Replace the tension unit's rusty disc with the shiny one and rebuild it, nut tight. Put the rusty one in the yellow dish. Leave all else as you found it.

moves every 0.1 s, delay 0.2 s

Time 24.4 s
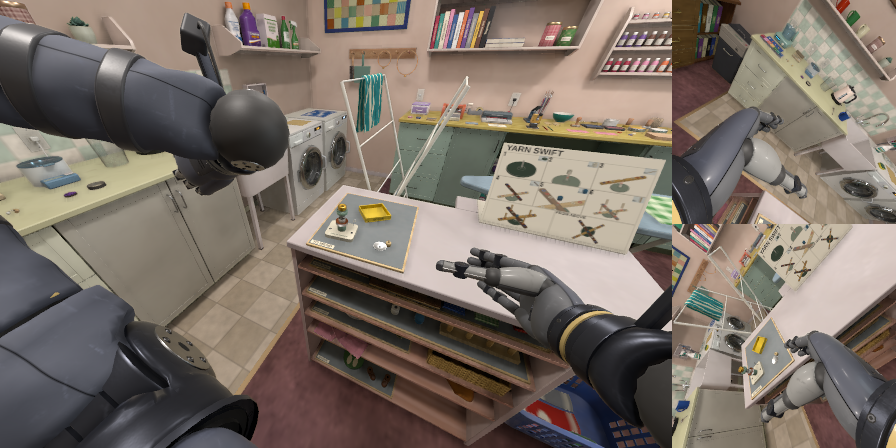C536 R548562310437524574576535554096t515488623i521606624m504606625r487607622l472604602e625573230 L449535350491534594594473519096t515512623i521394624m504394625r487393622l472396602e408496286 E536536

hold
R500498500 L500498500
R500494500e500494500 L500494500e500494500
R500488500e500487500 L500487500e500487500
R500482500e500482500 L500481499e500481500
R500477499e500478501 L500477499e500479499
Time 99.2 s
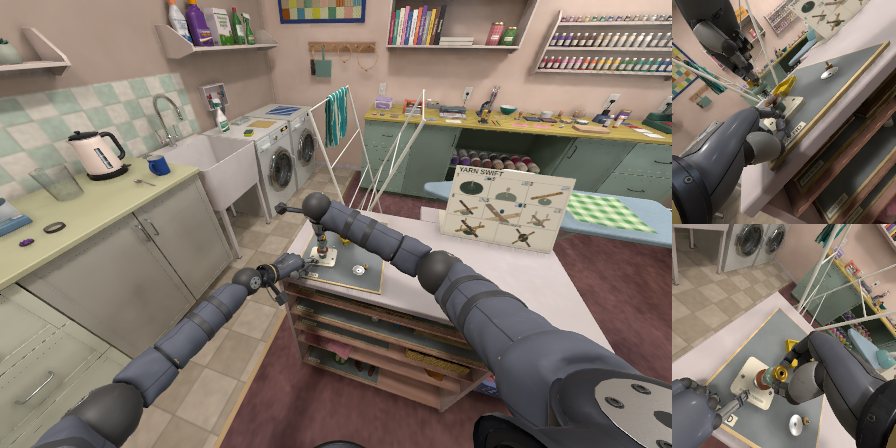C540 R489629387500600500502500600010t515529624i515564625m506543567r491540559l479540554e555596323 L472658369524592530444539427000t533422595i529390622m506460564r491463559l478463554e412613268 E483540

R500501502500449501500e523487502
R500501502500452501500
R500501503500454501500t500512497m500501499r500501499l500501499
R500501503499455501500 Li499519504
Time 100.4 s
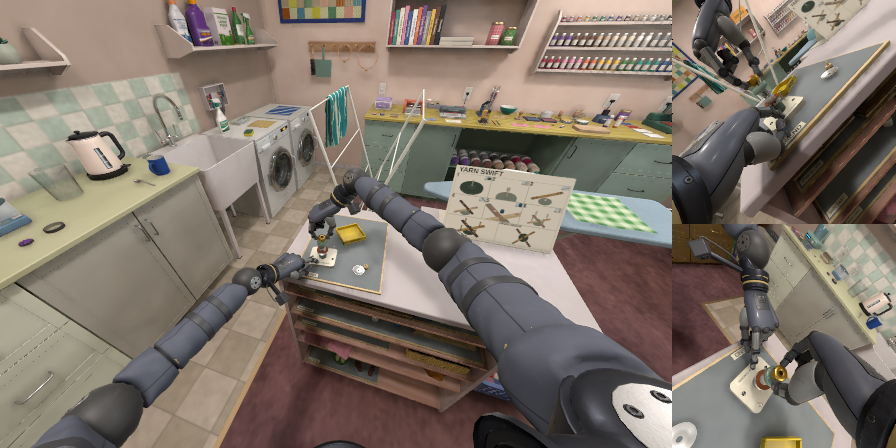C540 R489629387500600500400500493013t516527624i515567626m507544563r490541556l478542551e557584328 L472658369524592530444539427000t533422595i529390621m506460564r491463559l478463554e412613267 E483540

R500501501500545500500m500499504r500500503l500499503
R499501501500546501500m500500506r500499504
R498501501499546501500t500499500m500500507r499501505l500498506
R499501501499547501500m500500506r500500505 Li498520505
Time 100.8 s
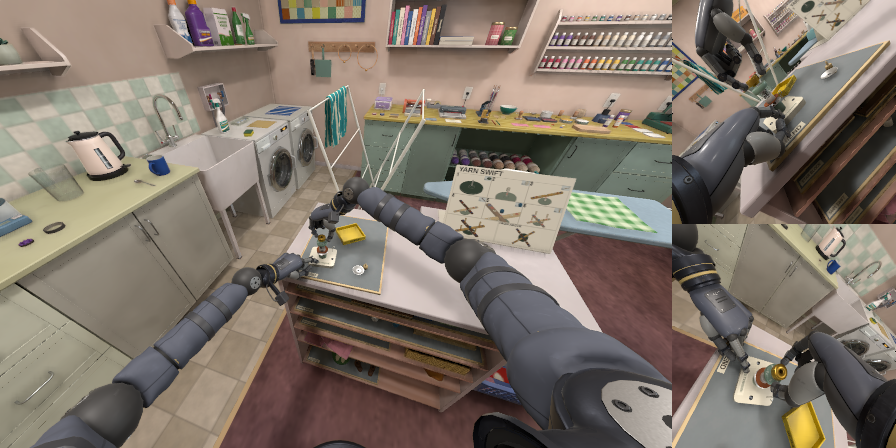C540 R489629387501600500413500550018t515524624i515570626m507544565r490541558l478541552e568589325 L472658369524592530444539427000t533422595i529390621m506460564r491463559l478463554e412613267 E483540

R499501502500549500500m500500505r500500504l500500503
R499502502500552499500m500499503r500499503l501500502
R499502502499555499500m500500502r500500502
R499501502499556500500r500500502
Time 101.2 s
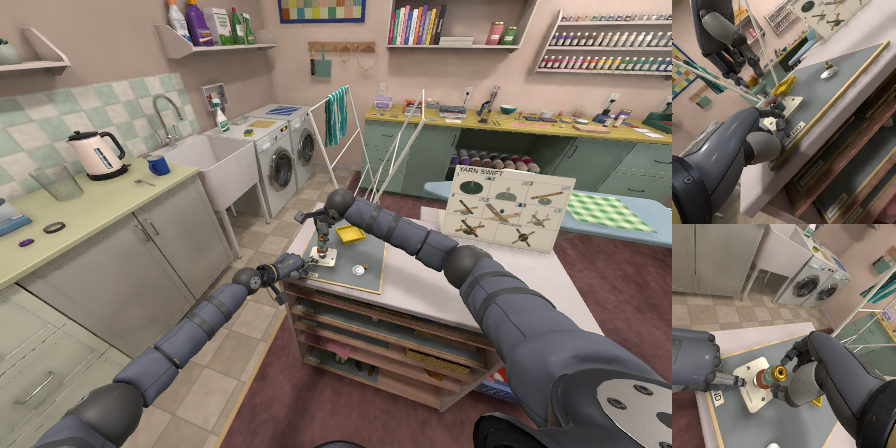C540 R489629387499600500467500594019t515523624i515570626m507544573r490540564l478540557e568592324 L472658369524592530444539427000t533422595i529390621m506460564r491463559l478463554e412613267 E483540

R499501502500554499500t500503500i500496500l500500502
R500502501499542499500t500504500i500495500 Li499521506
R500502501499527499500i500495500
R501501501499507499500t500504500i500496500
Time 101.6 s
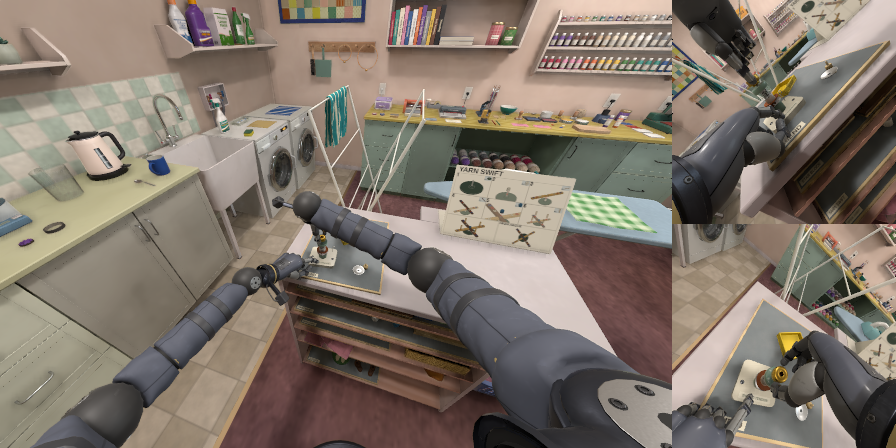C540 R488629387499600501543500590017t515525624i515569626m507543574r490540566l479539559e550594324 L472658369524592530444539427000t533422595i529390621m506460564r491463559l478463554e412613267 E483540

R500501501499488499500t500499500i500498500e512499502 Li498521505
R501502502500469500500t500504499i501494498r500500499l501500499 Li498520505
R501501502500454500500t500509498i501490497m500500497r500500497l501500497
R501501501500446500500t501513497i502488496e548498499
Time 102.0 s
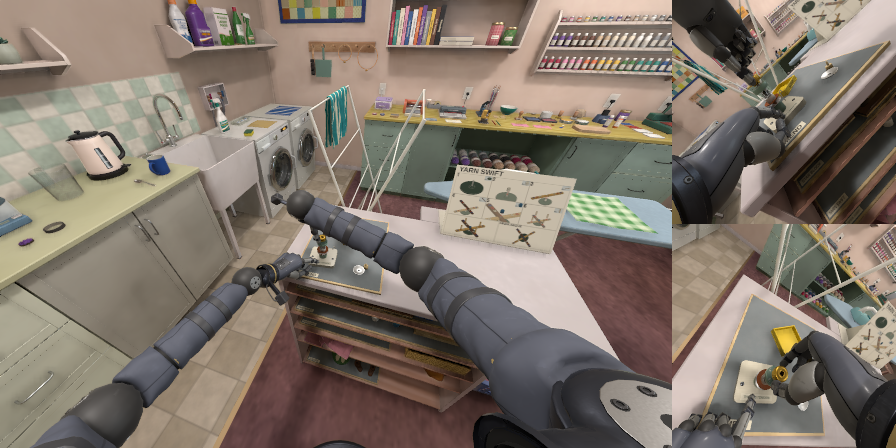C540 R489628387500600500544500590013t515526624i515565626m507543574r490540566l478540560e546593324 L472658369524592530444539427000t533422595i529390622m506460564r491463559l478463554e412613267 E483540

R500501501500444500500m500500497r500500497
R500502501500446501500i502488497m500500497r500500497l500500498
R500501502499449501500m500500497l500500498e526488501 Li498519504
R500501502500452501500m500500497r500500497l500500498
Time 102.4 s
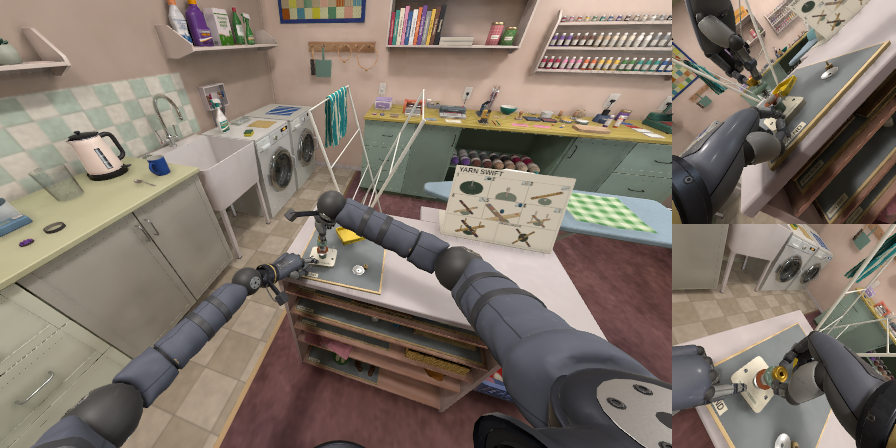C540 R489629387501600500468500595011t516528624i516563625m507544571r490540563l479540557e564593324 L472658369524592530444539427000t533422595i529390622m506460564r491463559l478463554e412613267 E483540

R500501502500454501500m500500497r500500497l501501498
R500501502500454501500 Li498520504
R500501503500454501500m500500497r500501497l500501498
R500501503500455501500 Li498520505
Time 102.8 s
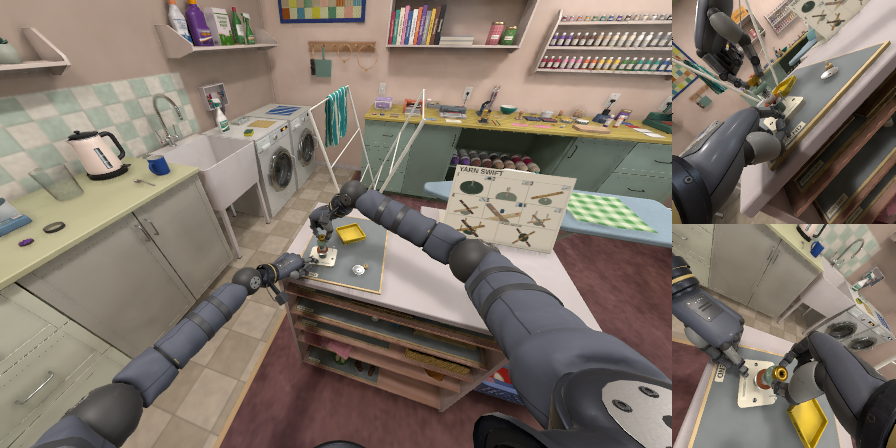C540 R489629386501600500414500551010t516528624i516564625m507544567r490540559l479540554e570588325 L472658369524592530444539427000t533422595i529390621m506460564r491463559l478463554e412613267 E483540

R500501502499462501500
R500501501499472500500m500501498r499501499l500501498 Li498521505
R500500502500484500500 Li498520505
R500499502500494500500
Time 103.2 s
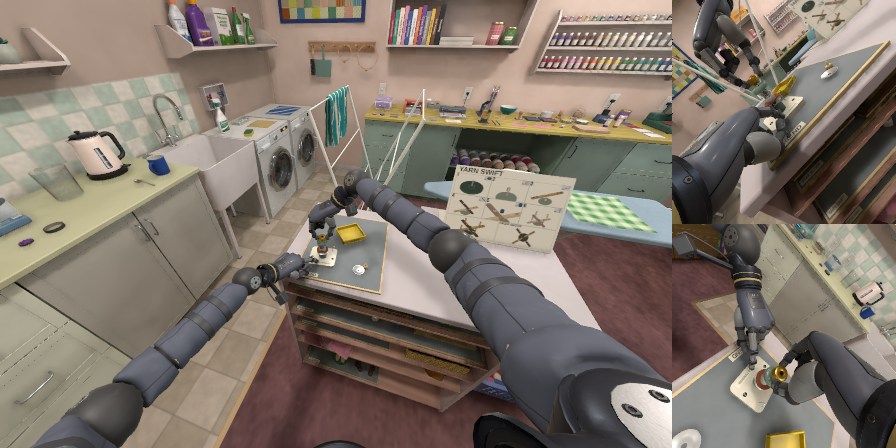C540 R489629387500600500400500494010t516529624i516564625m507544564r490541557l479541552e560585328 L472658369524592530444539427000t533422595i529390621m506460564r491463559l478463554e412613267 E483540

Rr500502499
R500500502 Li498521505
R500500502
hold
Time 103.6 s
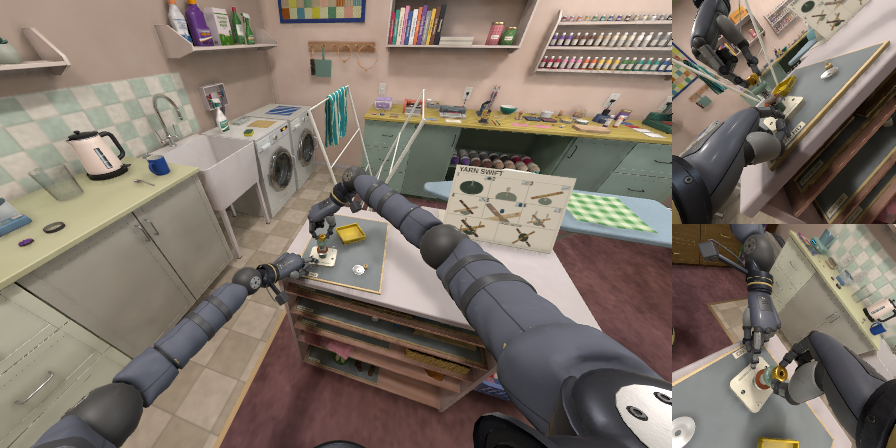C540 R489628387500600500401500485011t516528624i516564625m507545563r490542556l478542551e555582329 L472658369524592530444539427000t533422595i529390621m506460564r491463559l478463554e412613267 E483540

Li498521506
hold
R500501501
R500496501 L498513498
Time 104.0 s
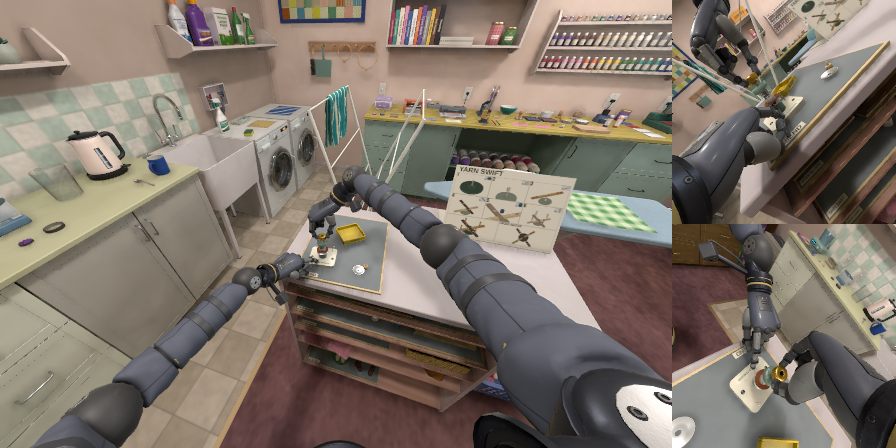C540 R489628387500600500401500485011t516528624i516564625m507545563r490543556l478542551e555582329 L472658369524592530444539427000t533422595i529390621m506460564r491463559l478463554e412613267 E483540

R500490502 L499511499i498520505
R503483503500502500500 L499509500
R508480503500505500500 L500507501i498519504
R515485504499510500500 L501505502
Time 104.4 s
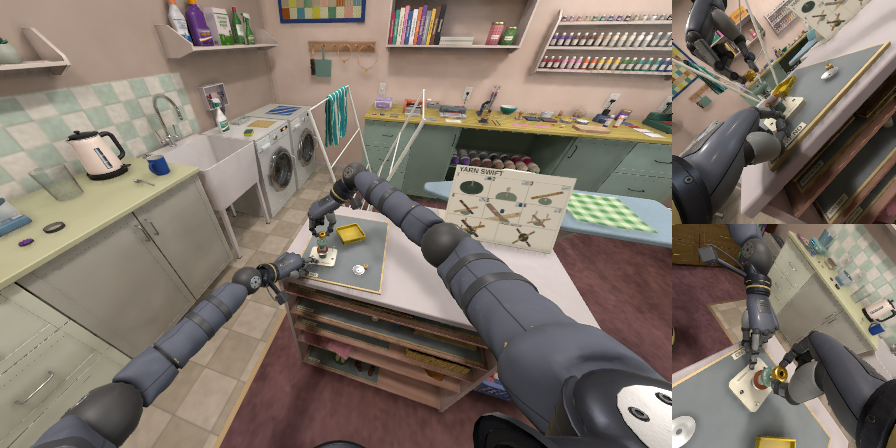C540 R489624387500600500401500485011t516528624i516564625m507545563r490543556l478542551e556582329 L472657369524592530444539427000t533422595i529391622m506460564r491463559l478463554e412613267 E483540

R522495504499515500500e530501496 L501504502i498518504
R523506505500517500500 L501502502i498515503
R521512504500517500500 L501501502i498514503
R519518504500517500500 L501500503i499508501
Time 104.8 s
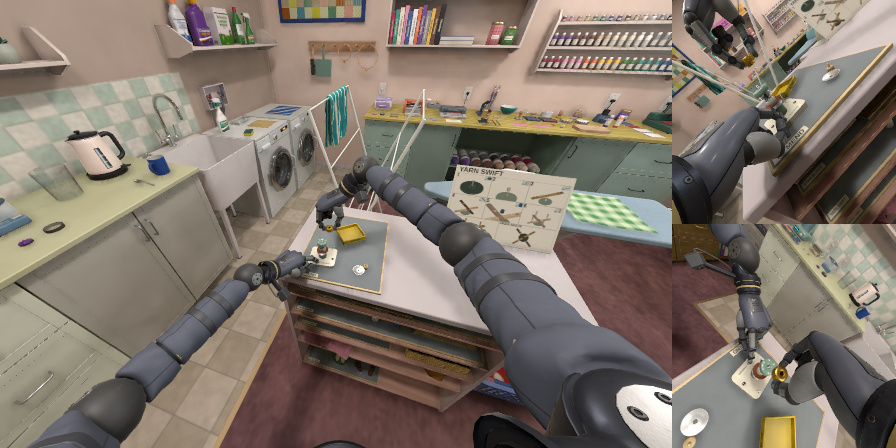C540 R496620388500600500400500503011t516528624i516564625m507545563r490543556l478542551e565581328 L473656370523593529443537427000t533422595i528398624m506460564r491463559l478463554e413612269 E483540

R517522504500517500500 L500498502i499505501
R516524503500517500500 L498494498i500501500
R516524502500517500500 L494487494i500498500
R516525502500516500500 L485481485i501493498
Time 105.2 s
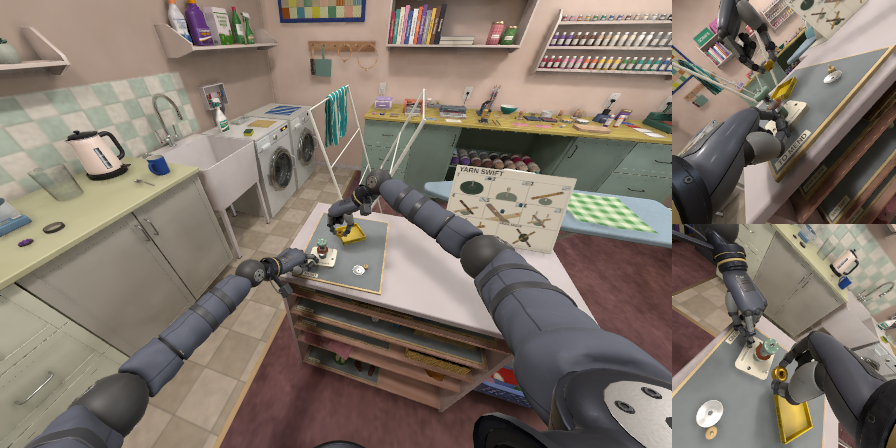C540 R504628389500600500404500528011t516528624i516564625m507545563r490543556l478542551e575585324 L474655370522594527443535426000t533422595i527404625m506460564r491463559l478463554e413611270 E483540

R516527502500516500500 L477477476i501491498
R513532502500514500500 L467479473i501490497
R509537501500510500500 L461481477i501492498
R505533500500506500500e501510495 L458484480
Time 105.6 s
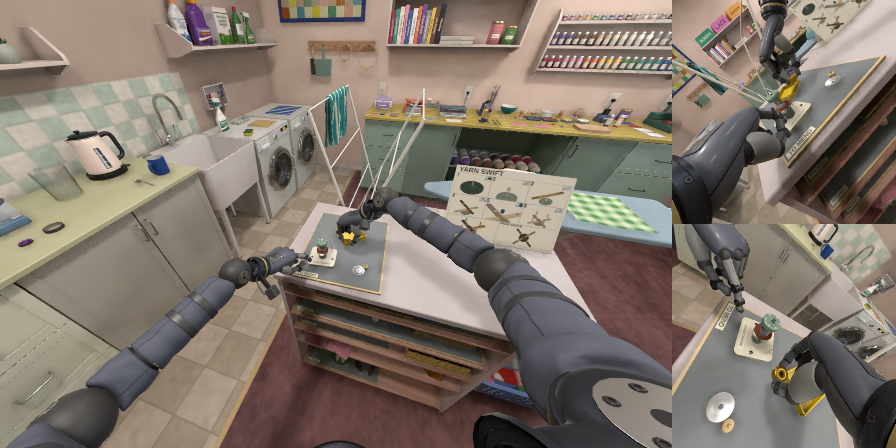C540 R511639390500600499414500550011t516528624i516564625m507545563r490543556l478542551e582590319 L466647363521594527442534426000t533422595i528397624m506460564r491463559l478463554e405610265 E483540

R502524500 L458485481i500498499
R501512501 L458485481
L458484481
L464487484
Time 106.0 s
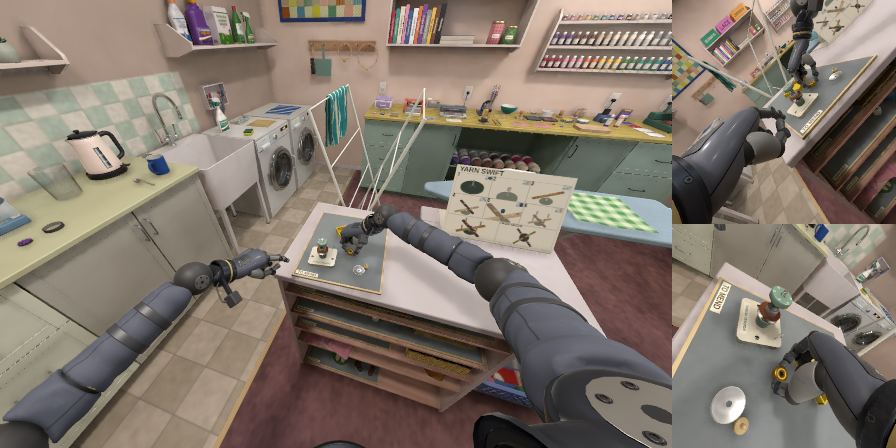C540 R513651390500600499418500557011t516528624i516563625m507545563r490543556l478542551e583595317 L448639354521594527443534426000t533422595i529391622m506460564r491463559l478463554e391606254 E483540

L473491489e484487485
L485495494
hold
hold
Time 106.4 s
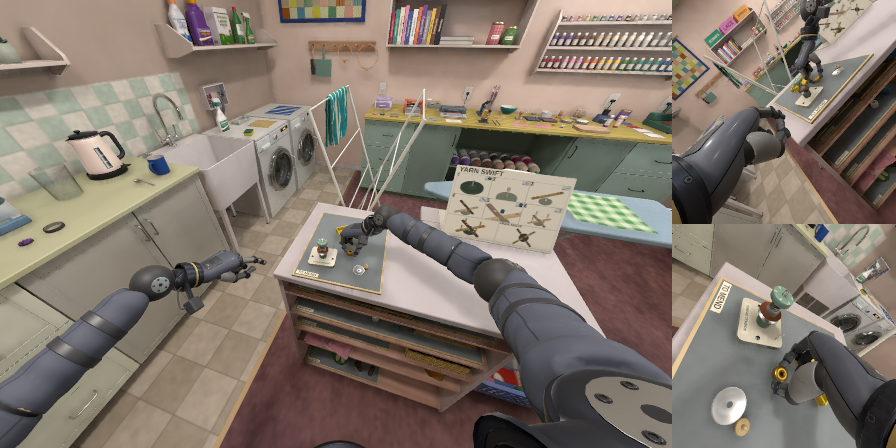C540 R513652391500600500418500557011t516528624i516563625m507545563r490543556l478542551e583595317 L434634348521594527443535426000t533422595i529391621m506460564r491463559l478463554e382601245 E483540

hold
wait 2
Rt500508498i500492498
Rt500502500i500498500
Rt500499500i500501500
